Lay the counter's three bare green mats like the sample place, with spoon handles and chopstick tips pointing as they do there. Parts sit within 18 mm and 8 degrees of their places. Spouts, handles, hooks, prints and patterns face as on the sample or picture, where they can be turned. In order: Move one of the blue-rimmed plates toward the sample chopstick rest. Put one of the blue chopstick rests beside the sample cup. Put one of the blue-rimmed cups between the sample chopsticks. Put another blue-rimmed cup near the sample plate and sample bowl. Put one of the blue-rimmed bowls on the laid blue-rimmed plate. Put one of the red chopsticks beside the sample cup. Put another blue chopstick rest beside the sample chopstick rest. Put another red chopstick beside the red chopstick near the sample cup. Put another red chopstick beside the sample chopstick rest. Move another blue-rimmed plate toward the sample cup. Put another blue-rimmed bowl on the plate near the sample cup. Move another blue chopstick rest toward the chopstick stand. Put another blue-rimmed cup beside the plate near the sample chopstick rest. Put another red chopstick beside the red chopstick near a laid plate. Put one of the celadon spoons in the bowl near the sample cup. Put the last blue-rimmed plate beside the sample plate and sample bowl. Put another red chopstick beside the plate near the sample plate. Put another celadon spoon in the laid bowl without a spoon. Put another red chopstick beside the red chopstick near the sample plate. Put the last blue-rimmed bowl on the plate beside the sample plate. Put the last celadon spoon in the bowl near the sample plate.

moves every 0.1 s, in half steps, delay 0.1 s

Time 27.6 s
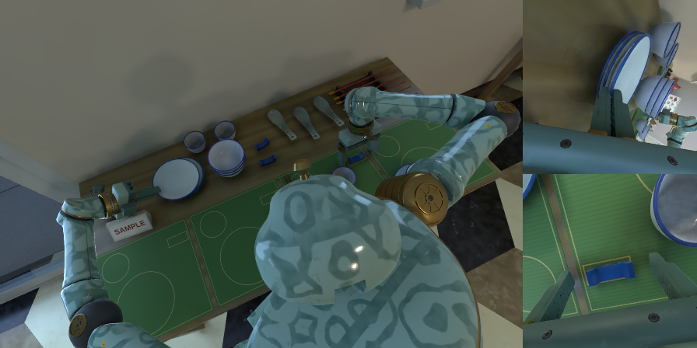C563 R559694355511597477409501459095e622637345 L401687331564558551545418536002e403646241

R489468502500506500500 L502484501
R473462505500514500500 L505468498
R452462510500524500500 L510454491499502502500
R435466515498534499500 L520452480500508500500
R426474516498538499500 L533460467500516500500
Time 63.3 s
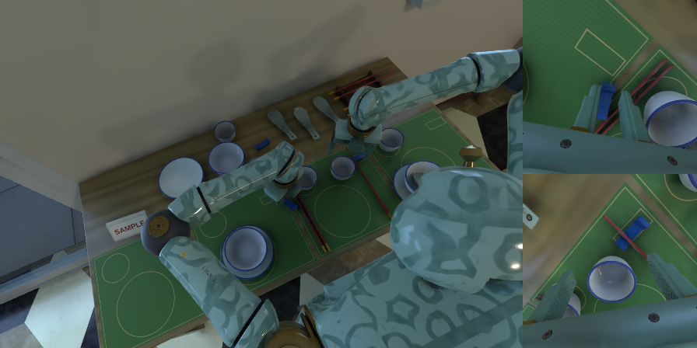C563 R548678354496600504597505478090e621603350 L498687324498600500566501575024e441626282

R544494597509534512500 L480472567506508506500
R543494598510534512500 L476478572506510506500
R543492598510536512500 L476480574508510507500
R543490598510536512500 L475482576510510508500
R544490597510534512500 L475484576510510508500
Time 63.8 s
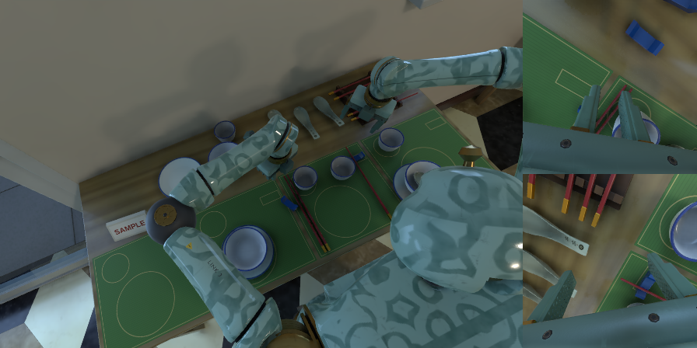C563 R559677380487598514585518450090e633607348 L493681341493600506572501569024e446620286

R542490596510534512500 L475486576508510507500
R542492596510536512500 L474488578509510505500
R541494598510536512500 L476490579509510505500
R541498598510534512500 L477494577510510508500
R541500593510532512500 L480496567508508507500
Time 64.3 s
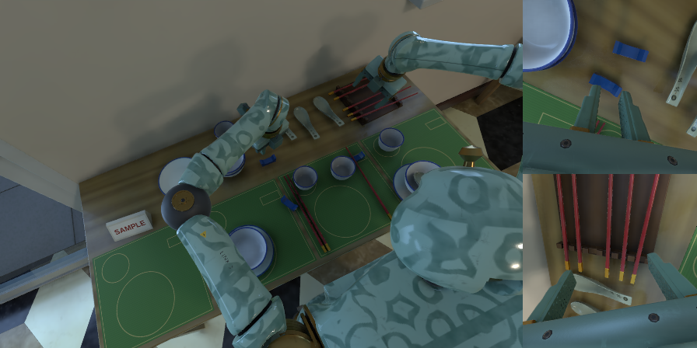C563 R570675405483595526562531428090e638612348 L485677361488598513578501563024e454618292

R538500584509530510500 L482498555507508505500
R526500563508524507500 L487498538505506504500
R516500540506514506500 L492498523
R506498519503506503500 L497498509
L501500503502500501500
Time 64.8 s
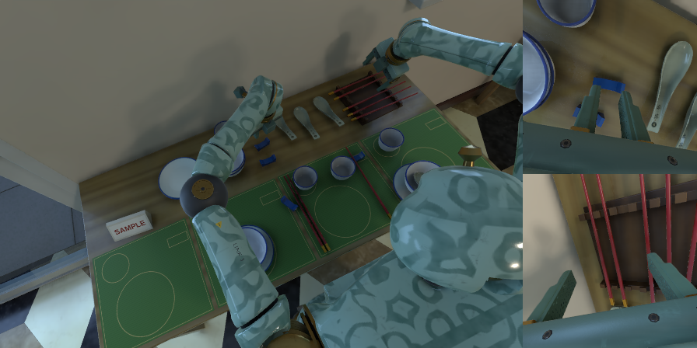C563 R578676425483592536542540418090e635616350 L481677373485597518581502558024e461619297

hold
hold
R499506497502500501460 L501506496502500501540
R499514497502500501460 L501516496500500500540
R501522498500500500460 L501526496500500500540
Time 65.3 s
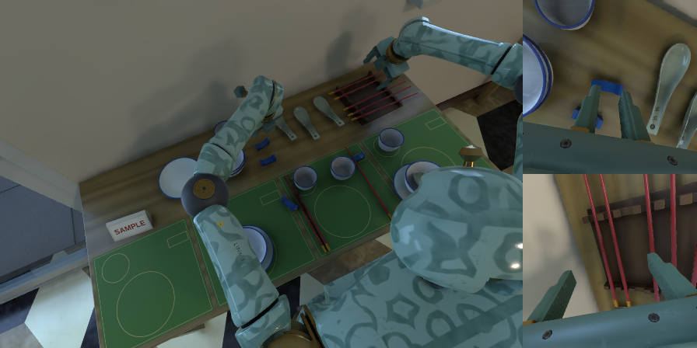C563 R578676425483591537541541418089e635616350 L481677374484597519581502558026e461620297

R501526498500500500461e494504504 L501530496500500500517
R500532500 L499538496
R497534503 L499544496
R494544511 L501548498
R491548518 L501548498
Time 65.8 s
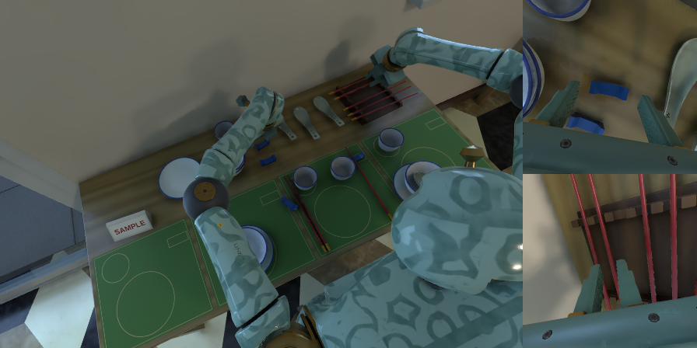C563 R578684425483591537541541418019e634618351 L481686373484597519581502558074e460625297

R492540516 L501536498
R497524509 L501520498
R499508504 L501506498
hold
R499500497501498498500
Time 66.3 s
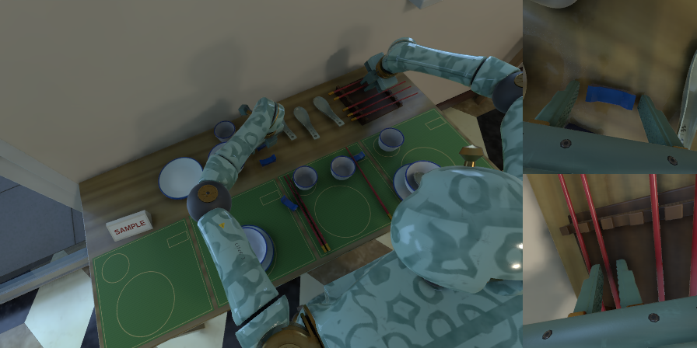C563 R577693429483591537541541418019e630624353 L481695373484597519581502558074e460629297

hold
R501498498500500500482 L500498500500500500460
L500498500500500500460
L501498498500500500460
L501498498500500500490
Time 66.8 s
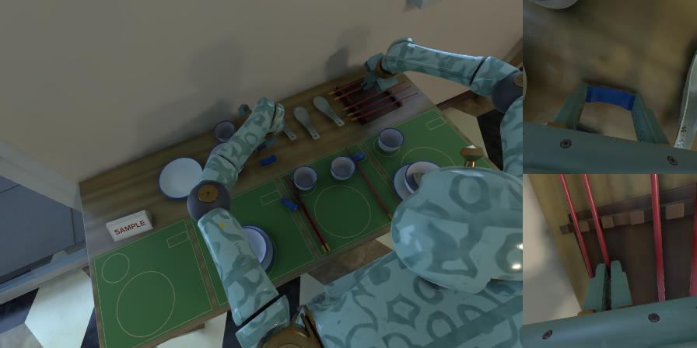C563 R577693429483591537541541419005e629624353 L481695373484597519581502558053e460629297

R500498500 L501498498502500501490
R500494500 L502496501502500501490
R501486498 L501492498
R499472491501496498500 L502484494500502500500
R499462480501492498500 L500476487
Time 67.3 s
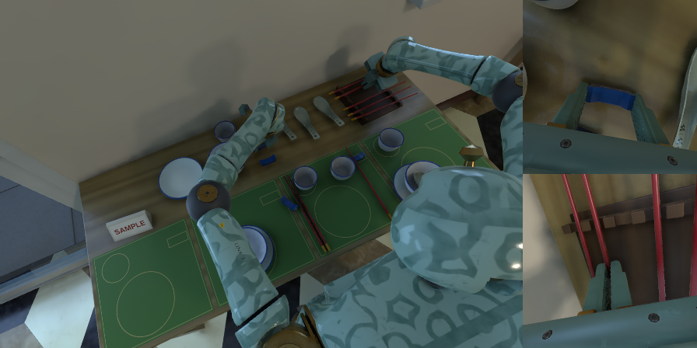C563 R577691429483591537542540419005e630623353 L481694373484597519581502558053e460629297

R495460460499484496500 L502470475500502500500
R496466441496474492500 L503464461500504500500
R492474427495468490500 L505464444498508499500
R492480421496464488500e534478482 L505470432498508499500
R491486418496462488500e532480482 L506482424498510499500
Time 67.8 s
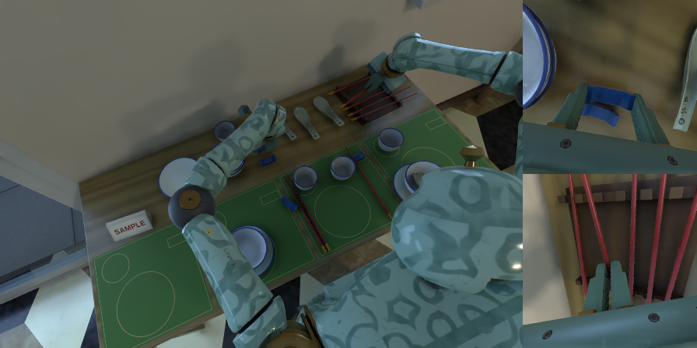C563 R575683416482593532560536428005e637618350 L482686364485597520584502554053e454624293

R492488416496462488500e529484483 L507490420498510499500
R492488416496462488500 L507498415498510499500
R492490416496464488500 L507504415500510500500
R489488418495464490500 L507508415500510500500
R492488416495462490500 L508512418498510499500
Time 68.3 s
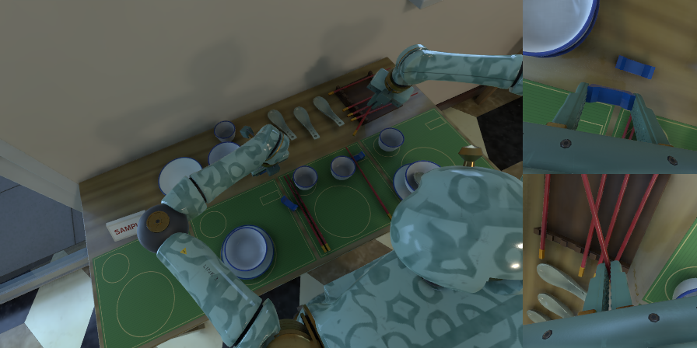C563 R573680395482596524583527452005e645614346 L485685343487597522588502547053e442621282

R492490416496462488500 L508516424498510499500
R492492416496462488500 L505520432498508499500
R492494416496462488500 L504524448498506499500
R491498418496462488500 L503526467
R491502418496464488500 L504526484500502500500
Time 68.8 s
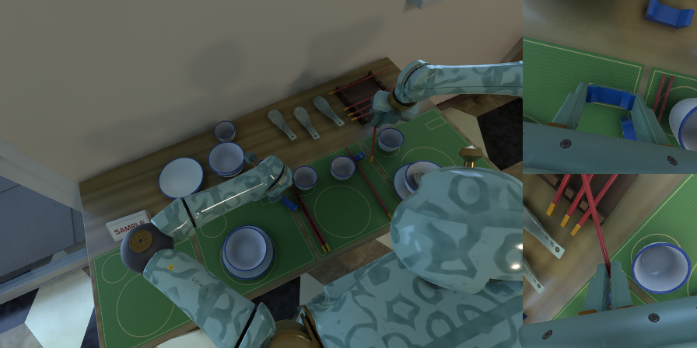C563 R571678373485598516597517482005e648612343 L486690327489597522592501540053e435623274

R491506418496464488500e488486504 L501524492
R492514416496462488500e483488507 L499516496
R492522416496462488500e480492510 L500508500
R491532418496464488500
R490536420496464488500
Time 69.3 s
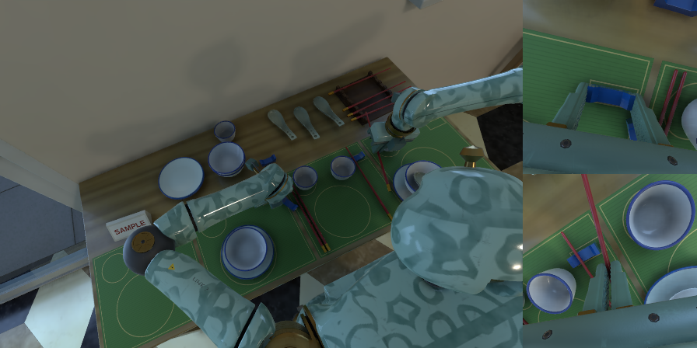C563 R569681352492599509599507515005e645609344 L487695325489597522592502540053e434626273

R491540429495468490500
R494542439496474492500
R497542461498482495500
R499540480
R500530494
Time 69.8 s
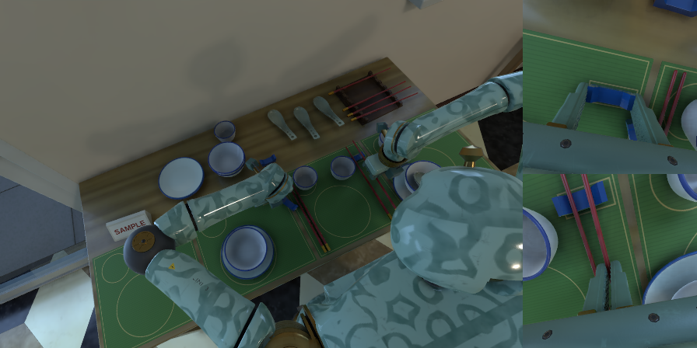C563 R568692337498600505593500537005e637612349 L487695325489597522592502540053e434626273

R501516498
R501506498
R500500500500498500500
hold
hold
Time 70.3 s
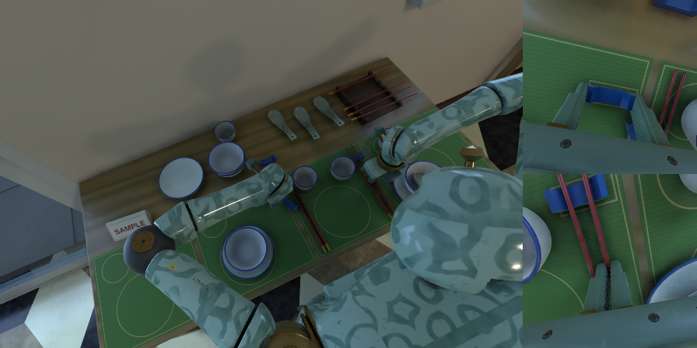C563 R568695337498600505593500538005e635614350 L487695325489597522592501540053e434626273

L501494498511500504500
L501488498520500509500
L500480500526500511500
L502476501524500511500
L500486500516500508500
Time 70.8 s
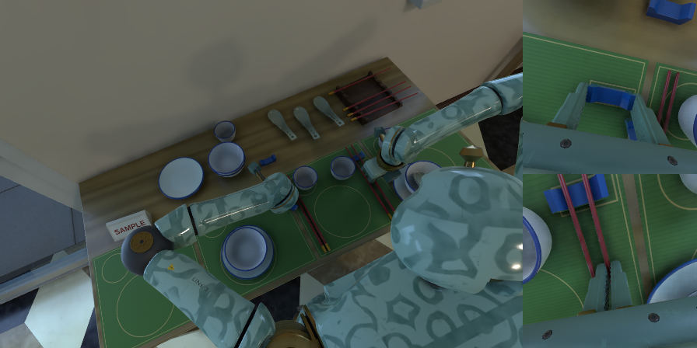C563 R568695337498600505593500538005e636614350 L487692325483592535592502540053e434624273

L500500500
L500504500
hold
L501500498
hold
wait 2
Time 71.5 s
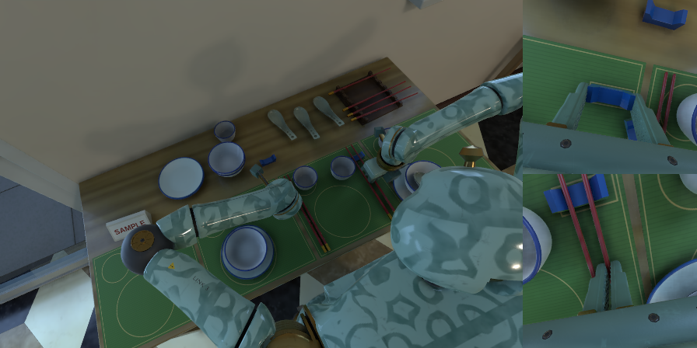C563 R568695337498600505593500538005e636614350 L487692326481590539592502540053e434624273

R501500498500500500510 L501500498500500500517
R501500498500500500508
hold
L500498500
R500496500 L500496500
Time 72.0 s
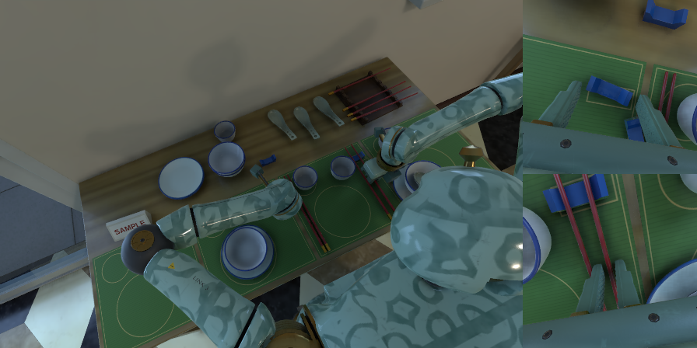C563 R568695337498600505593500538015e635615350 L487692325481590539592502540070e434624273

R500490500 L500490500
R501478498 L497482501501498498500
R503462497499500502500 L490472503501498496500
R516444497499502508500 L476466508504494489500
R533430497496504518500 L458464517507490481500e466498441
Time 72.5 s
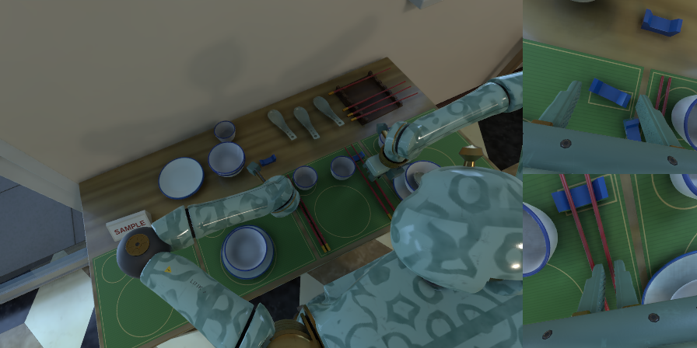C563 R568690337497600504593501538013e637612349 L485688326482590539591500541070e433622271

R549428494492504527500 L440464525511486474500
R560436492489506532500 L429464532513484471500
R567452492487506536500 L425468531513484469500
R570472493487506538500 L425470532513484469500
R571486491488506538500 L425474532513484469500
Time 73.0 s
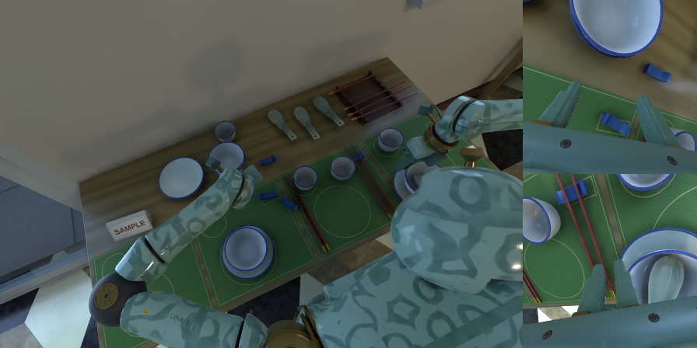C563 R583674336470595497590529532013e667619329 L468679333499588547582473551070e424625252

R571494491489506536500 L425480532513484469500
R570496493489506536500 L423486532513484469500
R570498493487506538500e523586377 L423492532513482469500
R570498493487506538500 L422494534513482469500
R570498493488506538500 L424496534513482469500
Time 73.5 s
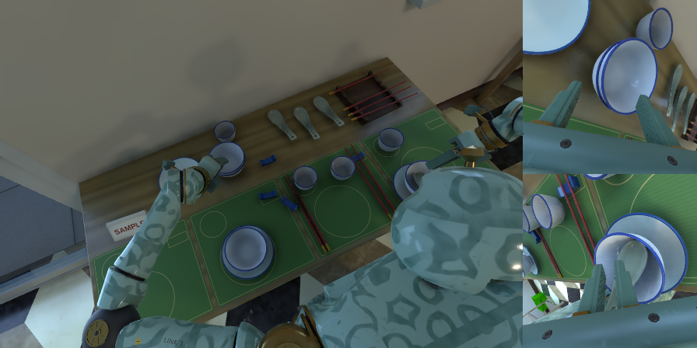C563 R601672334440579490576561522013e685643294 L448675341515580559562446557070e421631239

R570508493489506536500 L423496532514484467500
R567524492488506534500e488542428 L423496532513484469500
R561546494489504532500e484542443 L425496531513484469500
R556566497489504530500e483538458 L430498530513484471500
R546566495492504523500e485530471 L442498526511486476500
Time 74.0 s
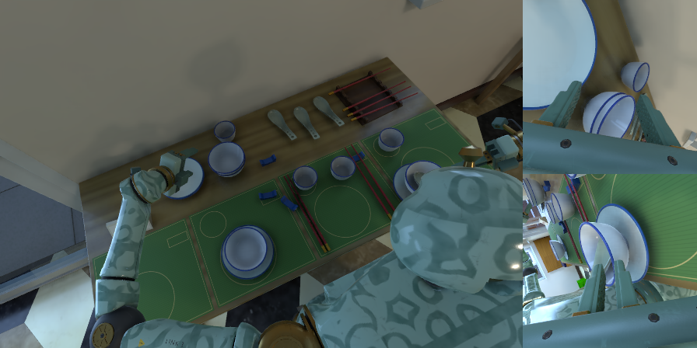C563 R618678333418555486554584511013e683657272 L428675349527565571534425556070e421636238

R532550494495504515500 L460498517508490484500
R516528497497502508500 L478498509505494491500
R507512498
L497498501
hold
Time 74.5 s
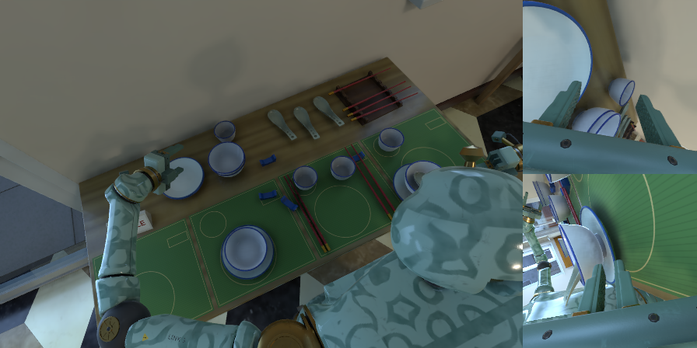C563 R624688333412546486545589506013e681661268 L420675352528559576523419554070e422640240

R501500498500500500500
R498502499500500500504 L502504501500500500460
R492508499 L503514503501500498460
R483516500 L502526505501500498465
R475522498 L502536507
R472518496498500499500 L500544506
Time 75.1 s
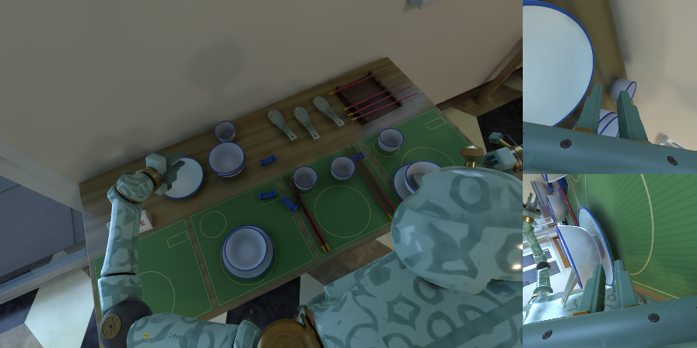C563 R622690332412546486545589506013e681662268 L421678353529558576522419554020e422641241

R470510496 L501552504
R476502496e501498503 L499548502
R484502496e504492501 L500536500
R491502497e506488502 L501518498
R494502498e503494503 L500508500
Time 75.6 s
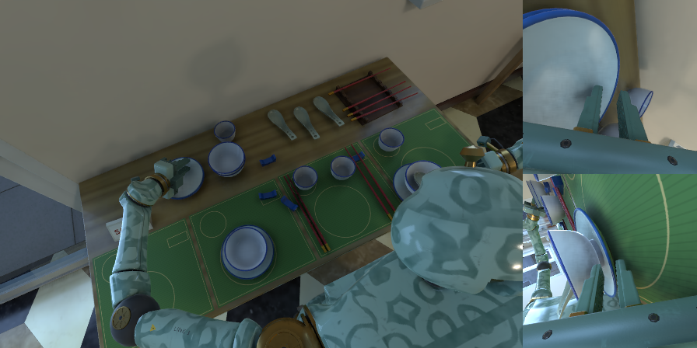C563 R616692332412546486546589506017e681663269 L421689354529558576522419554020e423646243

hold
hold
hold
R496502499499498502483
hold
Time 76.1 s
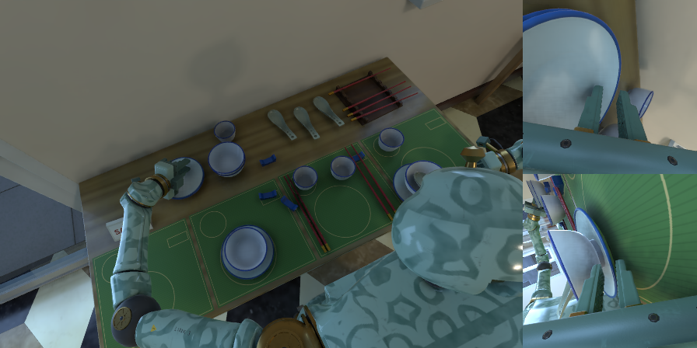C563 R616692331412546486546589506016e681662269 L421689354529558576522418554019e423646243

R497500501500500500500
hold
R500498500 L499508496
R498496499 L497508490
R497496497 L493506483
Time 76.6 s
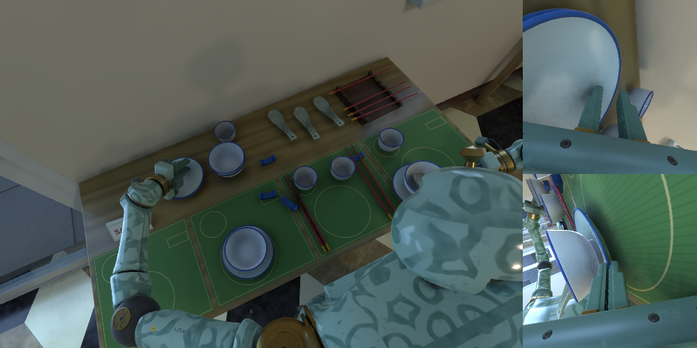C563 R615693331412546485545589506001e681662270 L421689354529558576522418553019e423646243

R494494492 L490504475
R490494486 L490490475
R489496483 L494468481e493474483
R488498481 L489454473
R488496479 L481460446
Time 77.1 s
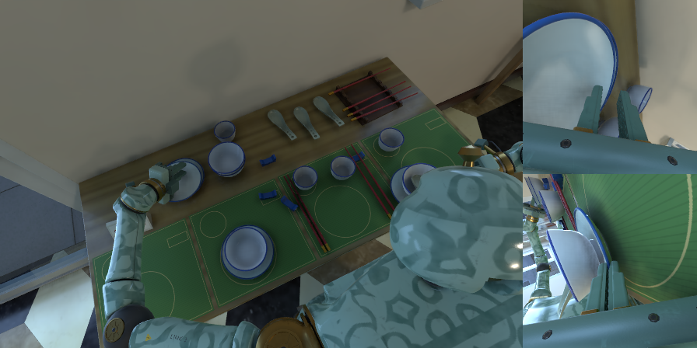C563 R613692329413546486546589506001e681662267 L419685349529558576522419554020e422644238

R487496478e499496485 L469478421
R487498478e502488488 L463486408
R488498481e505484487 L462494404
R483498477e503486491 L463504408
R480498478e503488497 L468516425
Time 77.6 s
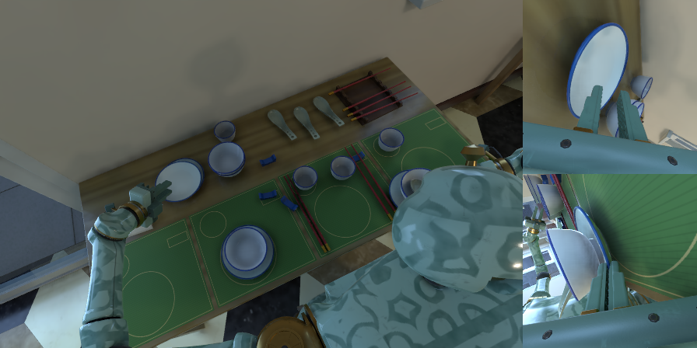C563 R612692324412547488546588506001e681660263 L411681328528558576522419554020e421638221

R479500482e506486502 L479526452
R478502486499494504500e504494508 L488526474
Re503498510 L493516489498500499500
hold
hold
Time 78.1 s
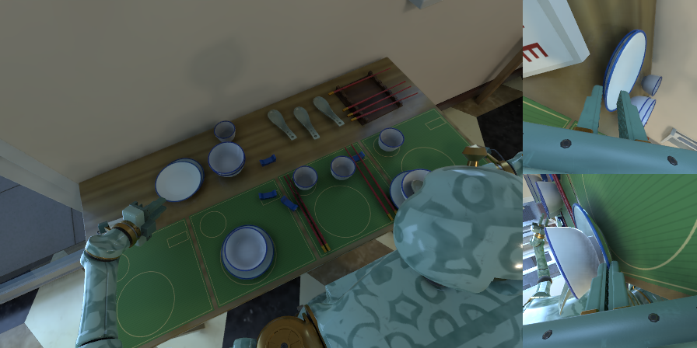C563 R612691323412546488546589505001e682656261 L408685319529559576522419554020e423637213

hold
hold
hold
R476500491 L494504500
L496502501
L500500500
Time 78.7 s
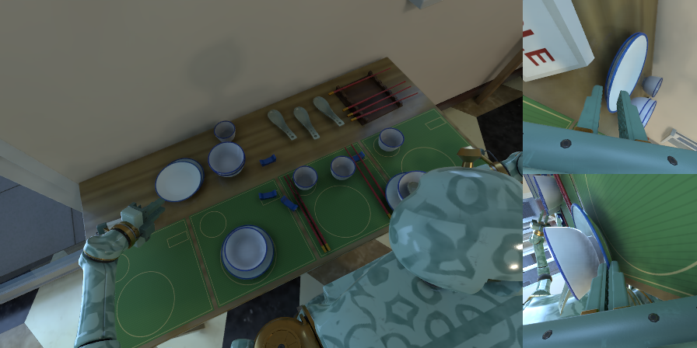C563 R608692322412546485546589506001e682657262 L406686318529559576522419555020e422637213

hold
hold
L500500500
R503498499502500501500 L506506508
L509512516
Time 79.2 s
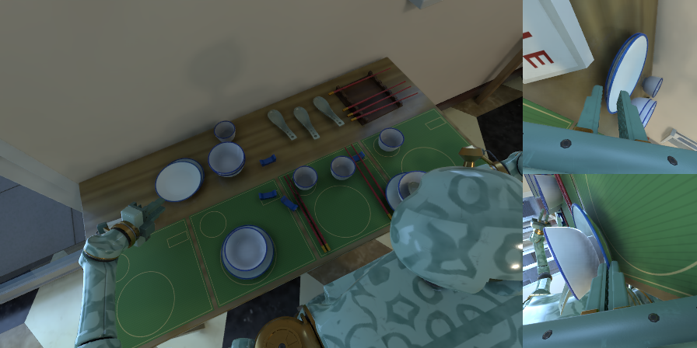C563 R609692322412546485545589506001e682657263 L406686318529559576522419555020e422637214

R503500499502500501500 L511518523
L511518527
L511516523
L508510513502500501500
hold
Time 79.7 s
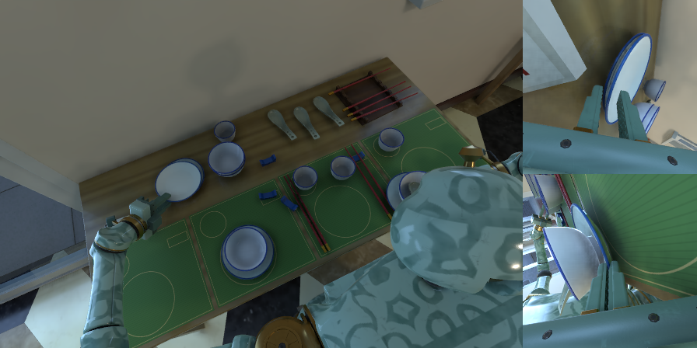C563 R609692322412546486545589507001e682657262 L409690324529559576522419555020e422640218

hold
L500498500
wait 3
L503496499
L504496499
hold
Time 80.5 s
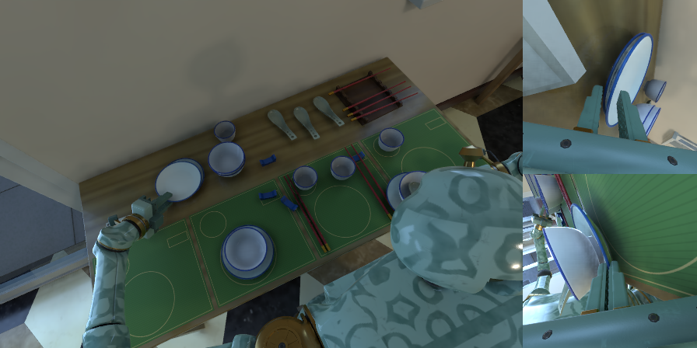C563 R609692322412546486545589507001e682657262 L409690325529558576522419554020e422640219

hold
R499500496
R501500492
hold
R501498496502500501500
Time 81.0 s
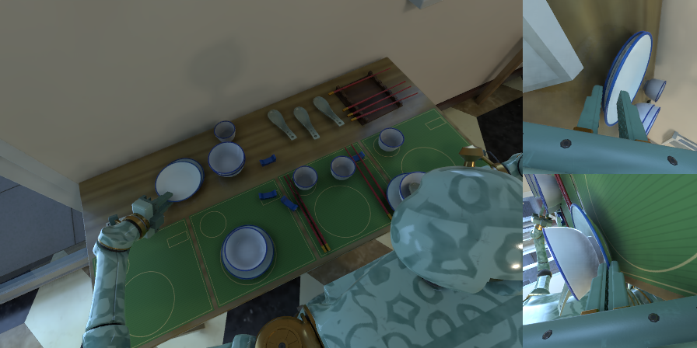C563 R609692321412546486545589507001e682657261 L410690325529558576522419554020e422640219

hold
hold
R500500500500500500516 L500498500500500500480
hold
hold
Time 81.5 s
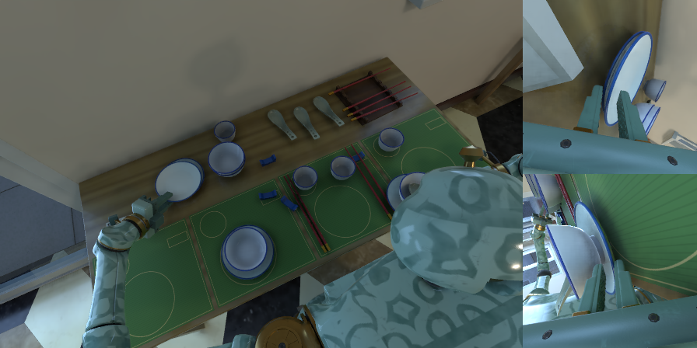C563 R609692321412546486545589507017e682657261 L410690325529558576522419554006e422640219

L501500498
hold
R504500499 L501498498
R511500500 L501490498
R523498502 L501470496
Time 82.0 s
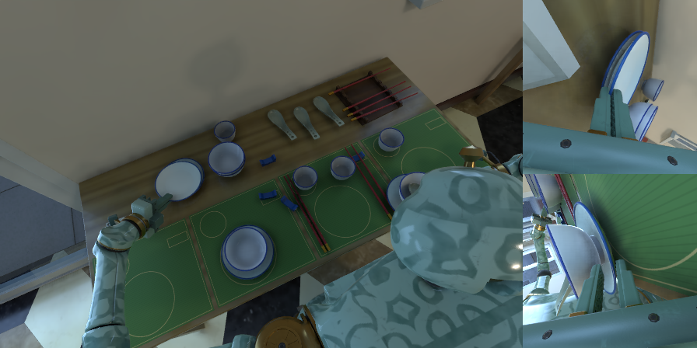C563 R610692321412546486545589507017e682657261 L410689325529558577522418553002e422640218

R530494504 L505446498498502499500
R528486510499502497500e503492503 L518422498500506500500
R520480520497506497500 L534410495502510501500
R503476544496514494500 L555416490502514501500
R487476566495522490500 L576432489503518499500
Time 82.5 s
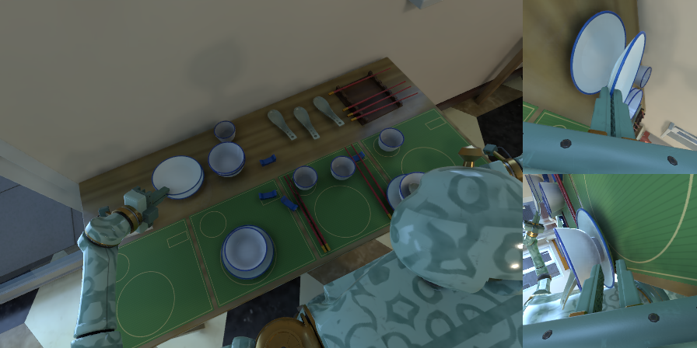C563 R616689324413547488547588504017e682655261 L414673325532559574525419553002e422636216

R473478586493528485500e513492558 L596456488501524498500
R465478598491532484500e514486575 L608474483501528498500
R461478603491534484500e514472586 L614488484501530498500
R461478603492536482500e509462593 L617496482501530498500
R463478604492536482500e504454597 L617500482501530498500
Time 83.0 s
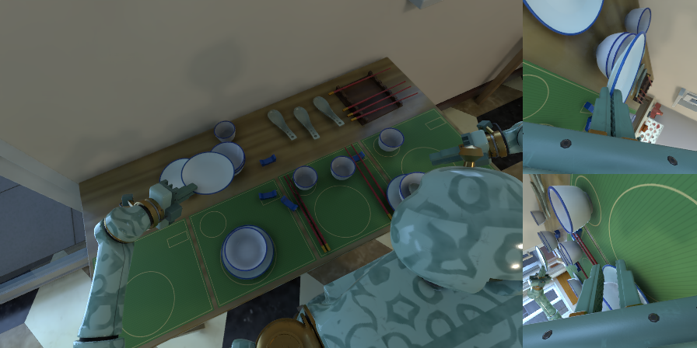C563 R608684348419559506557580485017e686650278 L441664322548559565536419547002e422633213

R462478605492536482500e494450604 L617502482501532498500
R462484605492536482500 L617506482501532498500
R463488604493536485500 L614510484501530498500
R461494603493536485500 L614512484501530498500
R463498604492536482500 L614512484502530501500
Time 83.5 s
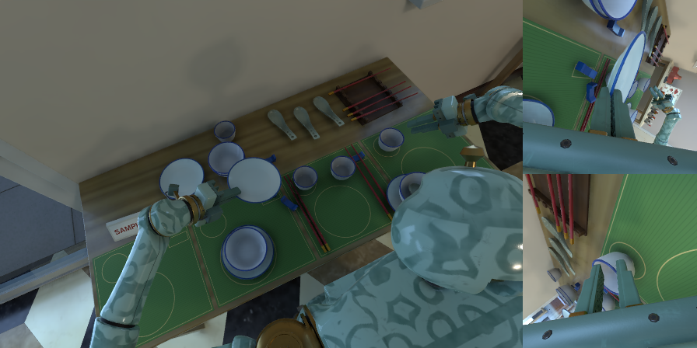C563 R597680375434572524561569460017e683636305 L471666318564559550547419536002e421635219

R462500605492536482500 L613512481501530498500e498510552
R463500604492536482500 L613510481501530498500
R463500604493536483500 L612510483501528498500
R463500604493536483500e406448590 L610512482501528498500
R464502606492536480500 L608518483501528498500
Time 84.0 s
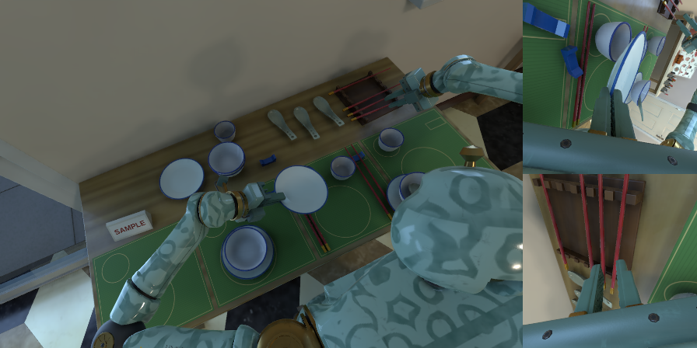C563 R587681401456583535555555437017e666623331 L500670315575559531554419522002e421639234

R464502606492536480500 L603524484501528498500
R466508600492534482500 L592536486501524498500
R469506591493532485500 L579544488500520500500
R476504568496524488500 L554540492500514500500
R483502543499516491500 L532530494501508498500
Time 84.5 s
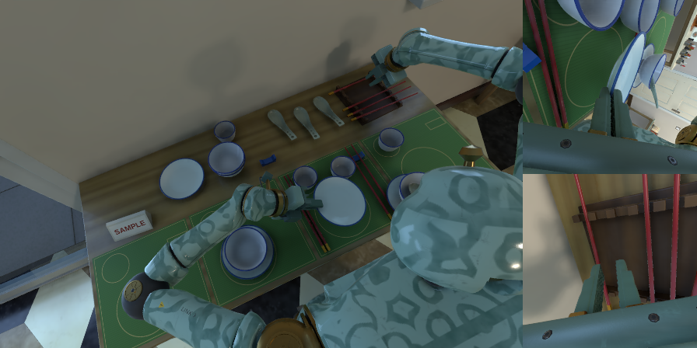C563 R577682427480591537541542419017e636616350 L525679312580559514558419510002e426646254

R493498521 L514514497
L505504498
R502498501
hold
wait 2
R503498499
